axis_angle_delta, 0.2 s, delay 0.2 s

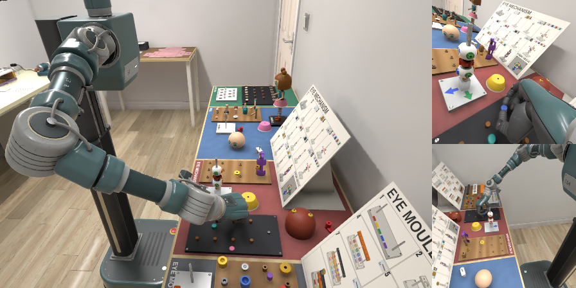R 450 -307 24, -3 31 -95, 83 53 14, 3, tips 18 33 106, 19 58 108, 7 43 69, -10 41 61, -22 40 55. Base. Camera 473 -872 615, -8 85 -52, 100 8 -4

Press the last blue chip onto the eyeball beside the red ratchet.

position: -1.7 0.0 0.5; rotation: -0.71 -0.69 0.15 17.3; gripper: 0.0; thumb: 0.0 0.3 -0.1; index: 0.0 -0.3 -0.1; middle: 0.0 0.0 0.0; ring: 0.0 0.0 0.1; little: 0.0 -0.1 0.0
base: 0.0 0.0 0.0
